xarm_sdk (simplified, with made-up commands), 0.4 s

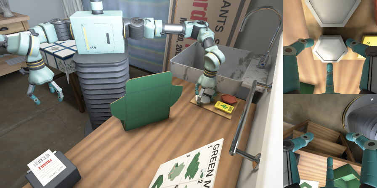R 423 -201 918, 0 0 -100, -64 77 0, 85, tips 0 -51 146, 44 25 147, -44 25 147. L 349 567 803, 0 0 -100, 25 97 0, 83, tips 0 50 147, 43 -25 147, -43 -25 146. Base. Camera 1028 166 1362, -80 6 -60, 8 100 0
right.set_servo_cartesian([423.2, -201.0, 917.7, -179.9, 0.2, -140.0])
right.set_gripper_position(509)
right.move_thumb(0.0, -50.6, 146.4)
right.move_index(43.5, 25.4, 146.7)
right.move_middle(-43.7, 25.3, 146.8)
left.set_servo_cartesian([348.7, 567.0, 802.8, -179.8, 0.1, 165.5])
left.set_gripper_position(497)
left.move_thumb(0.0, 50.1, 146.8)
left.move_index(42.7, -24.7, 146.7)
left.move_middle(-42.5, -24.7, 146.4)
base.move(0.0, 0.0, 0.0)

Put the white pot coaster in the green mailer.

right.set_servo_cartesian([423.0, -201.1, 917.7, -180.0, 0.3, -140.0])
right.set_gripper_position(514)
right.move_thumb(0.0, -50.9, 146.4)
right.move_index(44.5, 25.9, 146.8)
right.move_middle(-44.6, 25.8, 146.8)
left.set_servo_cartesian([348.6, 567.4, 797.7, -179.9, 0.1, 165.6])
left.set_gripper_position(445)
left.move_thumb(0.0, 42.9, 146.8)
left.move_index(36.9, -21.5, 146.6)
left.move_middle(-36.2, -21.4, 146.4)
